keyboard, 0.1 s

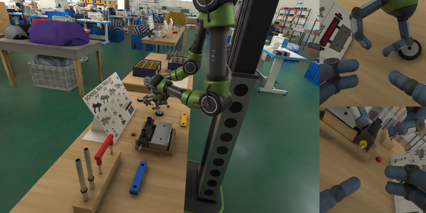R -22 602 1065, -17 21 -96, -75 -66 -1, 30, tips 0 -24 129, 12 23 131, -12 23 130. L -2 555 1028, -37 78 51, 93 30 20, 36, tips 0 28 130, 12 -25 131, -12 -25 131. Base. Camera 685, 3 49 87, 100 -7 0

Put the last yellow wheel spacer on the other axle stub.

R> a7 r4 w20 i4 q1 j2 L> f6 w21 i2 q1 x6 thumb 0 1 2 index 0 2 1
